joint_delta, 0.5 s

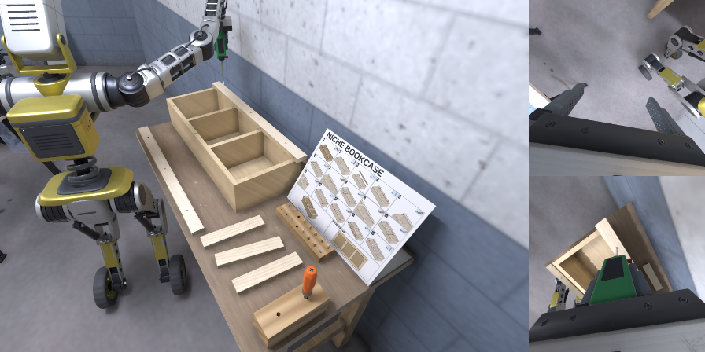R joints 116 57 -91 44 85 -115 -14, 463 -543 361, 0 0 -100, 0 -100 0, 42. L joints 138 73 -120 124 109 -96 -7, 330 300 272, 0 0 -100, -82 -57 0, 110. Torso joints 361. Base. Camera -939 -461 810, 73 -15 -66, -20 -98 1

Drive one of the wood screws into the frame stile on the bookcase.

R496506503514503502509490 L500501500500500500500500
